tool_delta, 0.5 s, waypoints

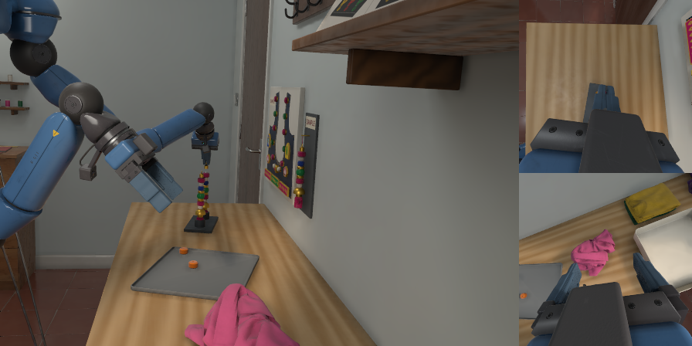R -156 199 889, 70 71 -2, -3 0 -100, 94. L -186 274 1880, 2 82 57, 100 0 -4, 3. Camera 515, 1 16 99, 100 -5 0

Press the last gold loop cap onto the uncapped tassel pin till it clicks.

R500500500 L487501520500500500497
